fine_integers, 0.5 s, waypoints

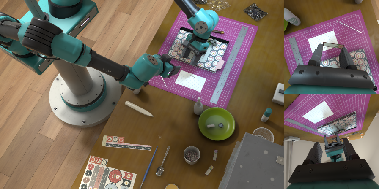R 736 68 170, 11 66 -74, -99 17 0, 59. L 764 174 105, -7 -60 -80, -95 29 -13, 48. Camera 1174 -530 1349, -35 32 -88, 81 58 -11
73578,6850,17024,-16113,19196,6264,5933,76447,17431,10509,15190,-21457,6600,4772

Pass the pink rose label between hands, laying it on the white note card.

74339,11650,14176,-16099,19193,6254,5933,75062,14837,9185,15678,-18936,6584,4660
